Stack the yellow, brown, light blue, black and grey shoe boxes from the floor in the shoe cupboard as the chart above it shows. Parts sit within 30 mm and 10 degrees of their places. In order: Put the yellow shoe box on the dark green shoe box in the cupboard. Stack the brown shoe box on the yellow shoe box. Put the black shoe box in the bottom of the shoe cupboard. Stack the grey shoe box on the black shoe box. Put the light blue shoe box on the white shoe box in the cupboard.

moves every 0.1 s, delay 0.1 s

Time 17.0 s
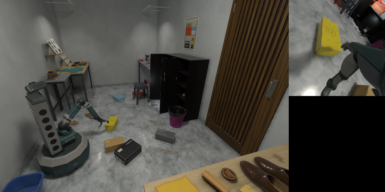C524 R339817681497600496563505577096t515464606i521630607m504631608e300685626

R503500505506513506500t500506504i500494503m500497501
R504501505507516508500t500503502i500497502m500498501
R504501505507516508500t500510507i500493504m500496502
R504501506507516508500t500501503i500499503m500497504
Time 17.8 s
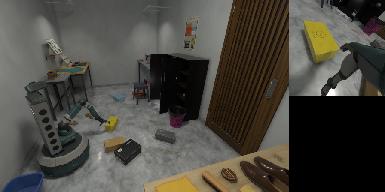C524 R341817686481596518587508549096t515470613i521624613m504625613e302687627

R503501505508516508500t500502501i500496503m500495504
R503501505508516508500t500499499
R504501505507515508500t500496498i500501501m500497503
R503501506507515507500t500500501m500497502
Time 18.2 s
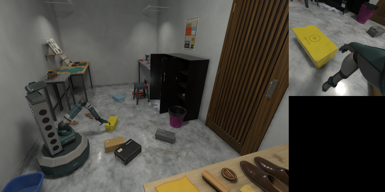C524 R342818689475591534595515528096t515476616i521618616m504619617e302689628

R503501506508515508500t500504503i500497502m500498501
R503501505508515508500t500516506i500489504m500494502
R503501505508515508500t500502501i501496503m500496503
R502502505508515508500t500500501
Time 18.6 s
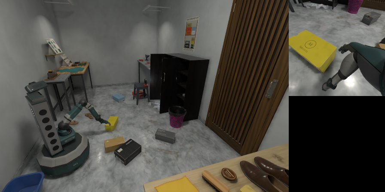C524 R344818692474583550596525509096t515481619i521613619m504615619e303690629

R502502505508515508500i500500501m500498502
R502502506508515508500t500500501
R503501506507514508500t500504502i500496502m500496502
R502501506507514508500t500510503i500494502m500497501
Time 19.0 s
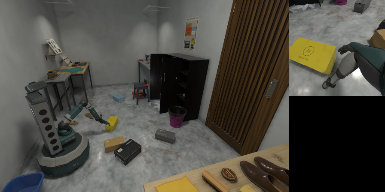C524 R345818695478573564593537491096t515481620i521611621m504612622e303692631

R502501506508515509500t500504502i500497502m500496502
R502502506508515509500t500505501i500498501m500499500
R501502507508515509500t500516503i500491503m500495501
R501502507508514509500t500502501i500498501m500501500
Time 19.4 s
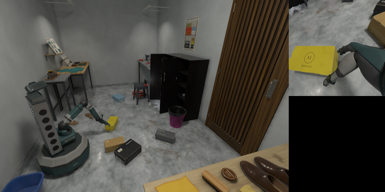C524 R346818698484562576583550476096t515488623i521607624m504608624e303694632

R502501506508514508500t500509502i500493502m500496501
R502501505507513508500t500495499i500501500
R501501505505510507500m500496501
R501501504504507505500i500502500
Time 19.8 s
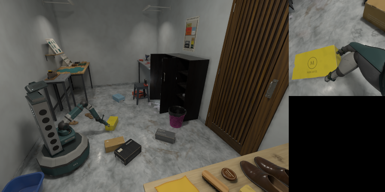C524 R347819701494552585570564466091t515497625i521600626m504604625e303696634

R501501502503505503500
R500500501t500499500
hold
R500499500500500500500
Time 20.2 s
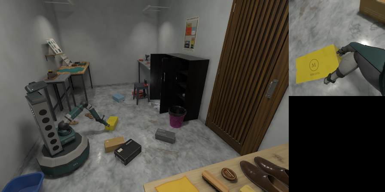C524 R347819702498548588563568464096t515491624i521602625m504602625e303697635

hold
R500500500
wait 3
R502516500
R504531500500500499500
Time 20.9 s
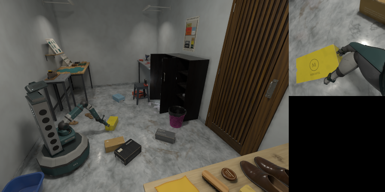C524 R347819702498548588563568464096t515491624i521602625m504602625e303697635

R503537501
R503533503500499499500
R503532506
R502529506
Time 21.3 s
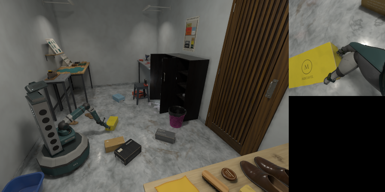C524 R348833703498548588564568464096t515491624i521602625m504602625e307709639

R501525502
R500521497
R499518493
R499517490499501500500t497504501i500498501m500499500
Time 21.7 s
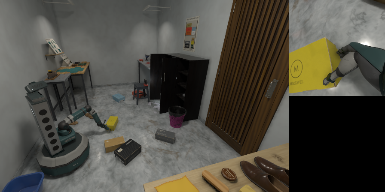C524 R349844704498547588565568465096t520485622i521602625m504602625e309720642

R500513491t493511503i500495501m500497500
R500510492
hold
hold
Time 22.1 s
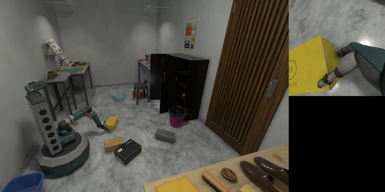C524 R348847703499547588564568464096t528479619i521595627m504600625e309722642

R501505494
R500505495499499500500
R499505495
R498505495
R498505495
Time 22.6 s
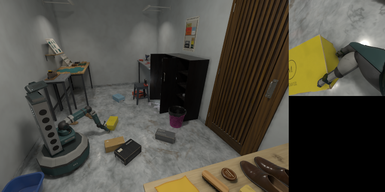C524 R347847703499547588563569464096t529480620i521593628m504600625e308722642

R498505494498499500500
R498505494
R498506494t491514505
R499506494497496498500t491513505i500506499m500501501
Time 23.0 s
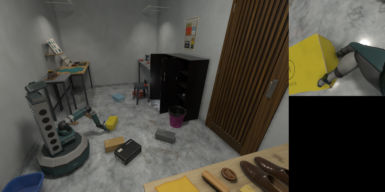C524 R345847704498547588562570465096t529480620i521593628m504600625e307721643

R500505495496494497500t490508504i500511497m500506500
R501503498496494497500t489506503i500513496m500508499
R502502501496494497500t487505502i500513495m500509497
R502500503496494497500t486503500i500510495m500507497
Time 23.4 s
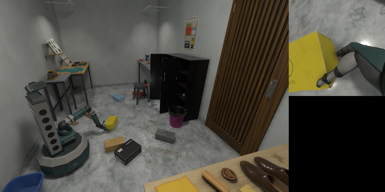C524 R343847704495549587566567466096t530478619i521601626m504605625e307720643

R502499505496493497500t486506501i501509496
R503499505496493496500t484501498i501512494m500505497
R503500505496493496500t484499497i501511493m500508495
R502501505497493496500t485497496i501514489
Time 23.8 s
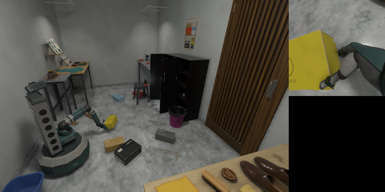C524 R342845707489553584571563469096t521478618i520609623m504612622e306719644

R501502503497494497500t488498496i501512490m500506496
R503503500497495497500t491494496i500507495m500505496
R505505496497497498500t495493495i500501499
hold
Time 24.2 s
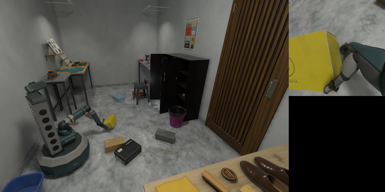C524 R341845709484557581576559473096t510474614i521624612m504621616e305719644

R504505496499499499500t497498498i500499501m500501499
Rt497500500
hold
Rt497501501
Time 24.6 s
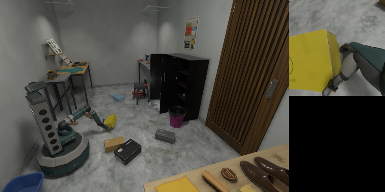C524 R342845709484558580577558473096t513467610i521623613m504623614e305720644

R504504497501500498500t497499499i500504497m500504497
R506505499506500495500t497498498
R506506501512501492500i500503497
R505506502515503492500t496500499
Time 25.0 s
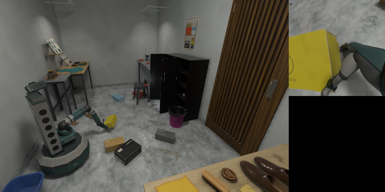C524 R342845709485555582578557476096t515465609i521626611m504626612e306721644

R505506501517504493500t494502499
R505506500518505494500t493502500
R505506499518505495500t491503501
R505505500518505495500t490504502
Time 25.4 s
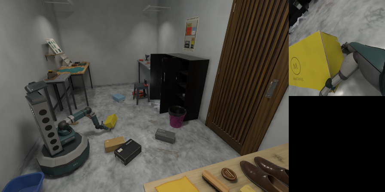C524 R342845712494535594582555485096t518463606i521627610m504627611e306729646

R504506500519504496500t490505502
R504506501519504497500t489505503
R505506501518504497500t489506503
R506506500512502497500t488506503
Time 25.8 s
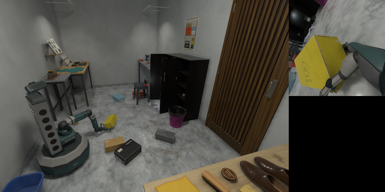C524 R342844714500508600583555495096t518463607i521627610m504627611e305740647

R505505498505501498500i500501499m500501498
R505499500504502502500t496502501m500501499
R502495501504502506500t505497499i501501499m500502499
R500495502504502507500t508496498m500502499
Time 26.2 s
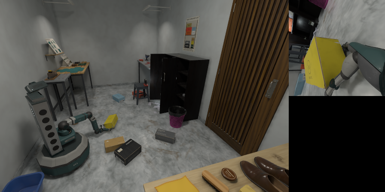C524 R343845715503497600583556499096t507469609i520628608m504628610e305747647

R500495503504502508500m500501499
R501495502503503509500
R502494501502503510500i501499501
R503494502502503510500
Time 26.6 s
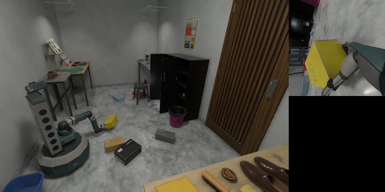C524 R343842716508492599575566500096t514465607i521630607m504629609e304744647

R503494502502504510500i501498501
R503494501502504510500
R503494501502504511500t501500500
R505496500503505512500t501503503i500497503m500498501
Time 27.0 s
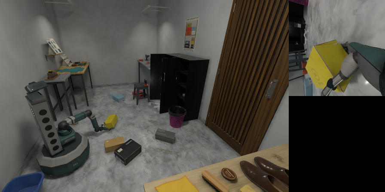C524 R345840716515491598563577498096t515465607i521630607m504629609e304739647

R507496499504506513500t500508506i500493505m500496502
R508497498505507514500t500517510i500487507m500493503
R509497498506508514500t501519510i500486507m500493503
R509498498506508514500t501523510i500485507m500492503
